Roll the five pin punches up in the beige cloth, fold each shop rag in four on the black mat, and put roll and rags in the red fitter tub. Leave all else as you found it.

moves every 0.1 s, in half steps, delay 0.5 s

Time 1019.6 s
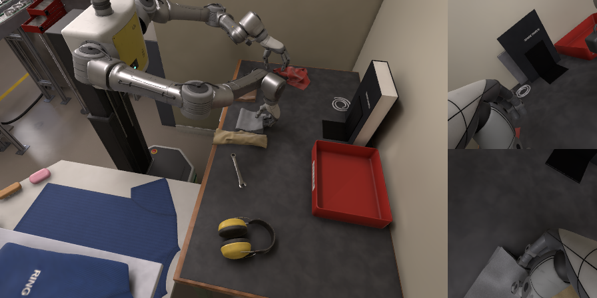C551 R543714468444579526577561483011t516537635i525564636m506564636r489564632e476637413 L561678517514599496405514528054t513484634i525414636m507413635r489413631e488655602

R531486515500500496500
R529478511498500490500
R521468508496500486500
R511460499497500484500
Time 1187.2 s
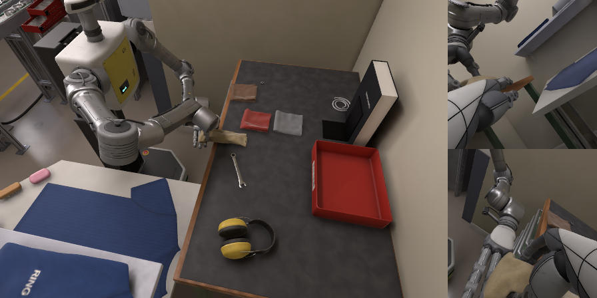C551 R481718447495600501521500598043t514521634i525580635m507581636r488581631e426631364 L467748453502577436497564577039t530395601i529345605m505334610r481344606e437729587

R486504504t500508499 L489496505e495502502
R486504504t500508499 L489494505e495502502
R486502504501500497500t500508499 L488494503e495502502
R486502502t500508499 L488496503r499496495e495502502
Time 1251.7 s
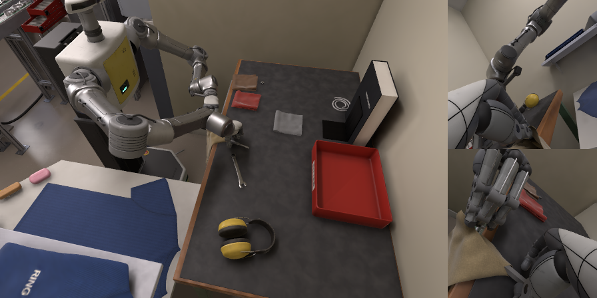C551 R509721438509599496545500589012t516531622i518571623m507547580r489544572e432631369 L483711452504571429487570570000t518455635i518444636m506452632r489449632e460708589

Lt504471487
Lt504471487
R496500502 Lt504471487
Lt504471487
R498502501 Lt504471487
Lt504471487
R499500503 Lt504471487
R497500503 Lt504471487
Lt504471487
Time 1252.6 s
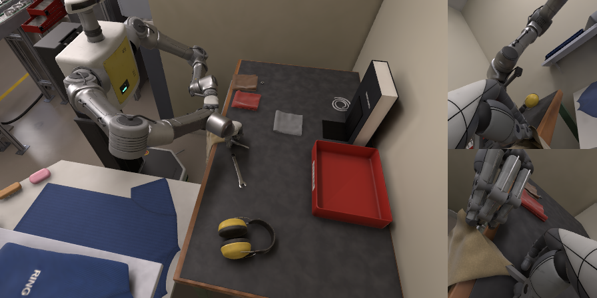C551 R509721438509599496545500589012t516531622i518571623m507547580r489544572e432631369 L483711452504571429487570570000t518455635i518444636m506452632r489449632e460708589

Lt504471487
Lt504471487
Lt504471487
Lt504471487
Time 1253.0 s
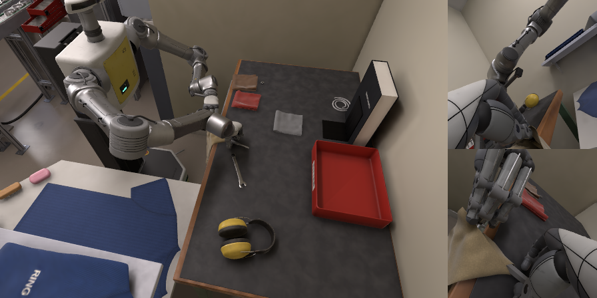C551 R509721438509599496545500589012t516531622i518571623m507547580r489544572e433631369 L483711452504571429487570570000t518455635i518444636m506452632r489449632e460708589

Lt504471487
Rt501504500i500496500 Lt504471487
Rt501505500 Lt504471487
Ri500496500 Lt504471487
Rt501505500i501496500 Lt504471487
Rt501505500i501496500 Lt504471487
Ri501496500 Lt504471487
Rt501505500i500496500 Lt504471487
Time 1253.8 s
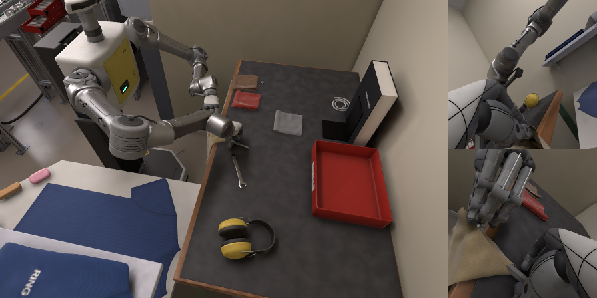C551 R509721438509599496545500589008t517534622i518569623m507547580r489544572e433631369 L483711452504571429487570570000t518455635i518444636m506452632r489449632e460708589

R498500501t500502499i500498499r500500499 Lt504471487
Rt500504498i500496498m500500498r500500497 Lt504471487
Rt500504498m500500496 Lt504471487
Rt500505498i500495498r500500497 Lt504471487
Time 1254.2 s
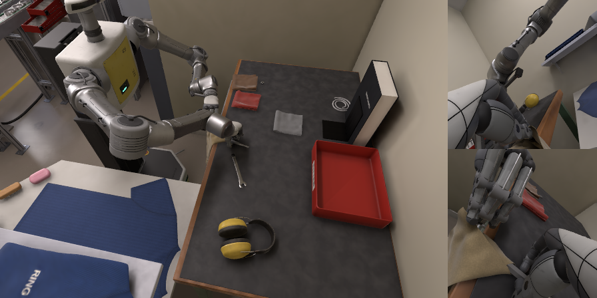C551 R509721438509599496545500589001t518539623i519565624m507547580r489544572e432631369 L483711452504571429487570570000t518455635i518444636m506452632r489449632e460708589

Rt500505499m500500497r500500497 Lt504471487
R498500501t500505499m500500497r500500497 Lt504471487
Rt500505499m500500497r500501497 Lt504471487
R496502502 Lt504471487
Lt504471487
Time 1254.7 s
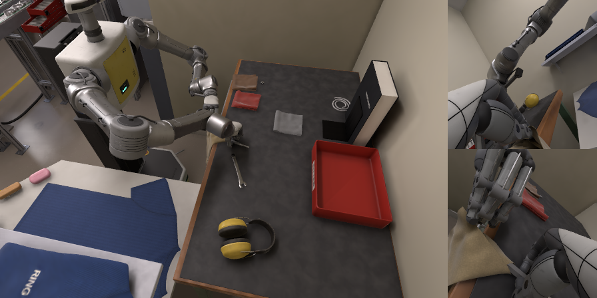C551 R509722438509599496545500589000t518539622i519564623m507547577r489544569e433632369 L483711452504571429487570570000t518455635i518444636m506452632r489449632e460708589

R496500502 Lt504471487
Lt504471487
Lt504471487
Lt504471487
Lt504471487
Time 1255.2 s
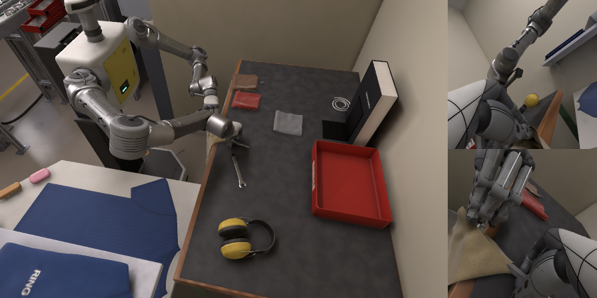C551 R509722438509599496545500589000t518540622i519564623m507547573r489545565e433632369 L483711452504571429487570570000t518455635i518444636m506452632r489449632e460708589

Lt504471487
Lt504471487
Lt504471487
Lt504471487
R500500500 Lt504471487
R502498499 Lt504471487
R505496498500502500500t500505499m500500499 Lt504471487
R511494495t500505498 Lt504471487
R515492493t500505498 Lt504471487
R516494493t500504498i501495499 Lt504471487
R516494493t500505498i501495498m500501499r500501499 Lt504471487
R516494493t499506498i501494498m500501498r500501498 Lt504471487
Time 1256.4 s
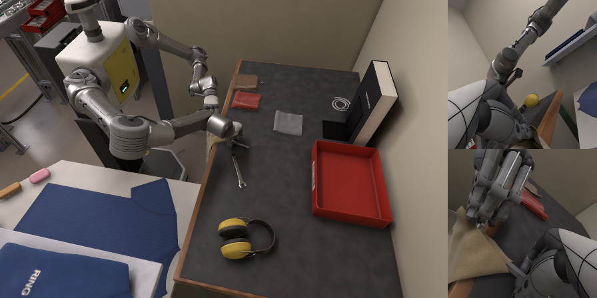C551 R510721437509599496545500589000t518540622i519564623m507547573r489545565e433632369 L483711452504571429487570570000t518455635i518444636m506452632r489449632e460708589

R515494493t500508497i501493497m500501498 Lt504471487
R515494493t500508497m500501498r500501497 Lt504471487
R516494493t500508497m500500498 Lt504471487
R516496493t500508497m500500498 Lt504471487
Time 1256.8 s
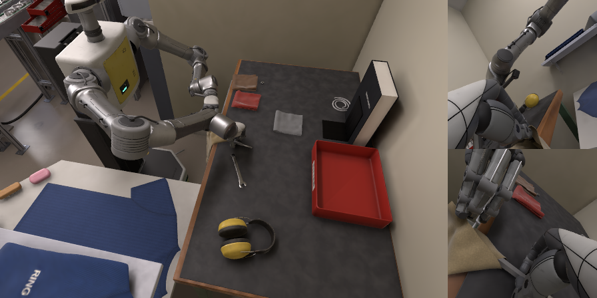C551 R514720435509599496546500589000t518540622i519563623m507547572r489545565e434633369 L483711452504571429487570570000t518455635i518444636m506452632r489449632e460708589

R516496493t500508497 Lt504471487
R515496493t500508497r500500499 Lt504471487
R516496491t499508497 Lt504471487
R515494493t499508497e511506510 Lt504471487
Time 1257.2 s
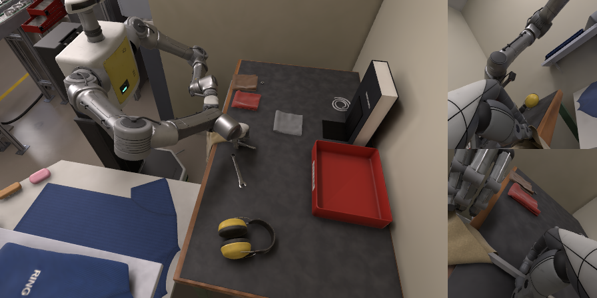C551 R517720434509599496546500589000t518540622i519563623m507548570r489546562e435634370 L483711452504571429487570570000t518455635i518444636m506452632r489449632e460708589

R515494493t499508497 Lt504471487
R511496495t499508497 Lt504471487
R505498496t499508497 Lt504471487
Rt499508497 Lt504471487
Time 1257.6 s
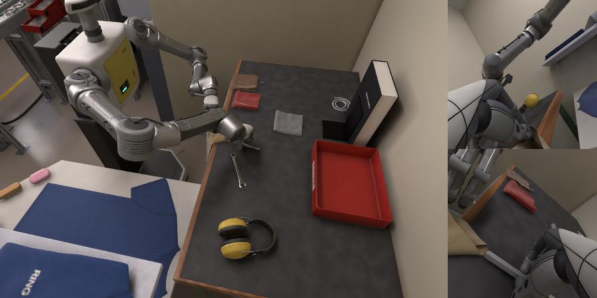C551 R521720432509600496546500589000t518541622i519563623m507548568r489546561e436636371 L483711452504571429487570570000t518455635i518444636m506452632r489449632e460708589

Rt499508497 Lt504471487
Rt499508497 Lt504471487
Rt499508497 Lt504471487
Rt499508497 Lt504471487
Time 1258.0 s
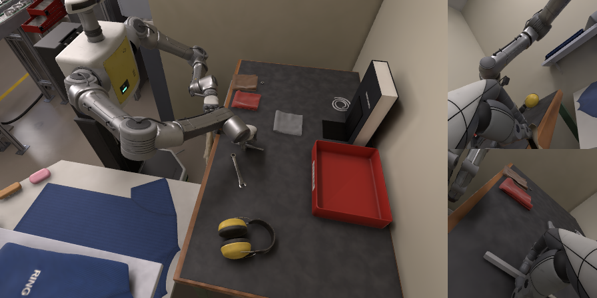C551 R524719430509600496546500589000t518541623i519563623m507548568r489546560e437637372 L483711452504571429487570570000t518455635i518444636m506452632r489449632e460708589

Rt499508497 Lt504471487
Rt499508497 Lt504471487
Rt499508497 Lt504471487
Rt499508497 Lt504471487
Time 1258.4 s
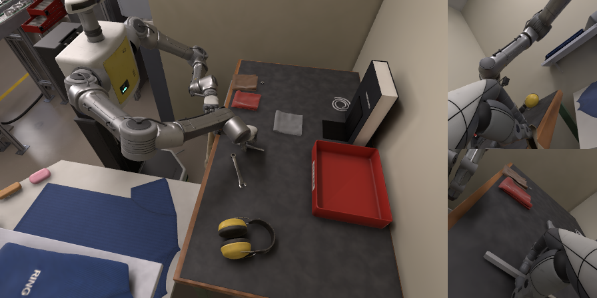C551 R524719430509599496546500589000t518541623i519563623m507548568r489546560e437637372 L483711452504571429487570570000t518455635i518444636m506452632r489449632e460708589

Rt499508497 Lt504471487
Rt499508497 Lt504471487
Rt499508497 Lt504471487
Rt499508496 Lt504471487
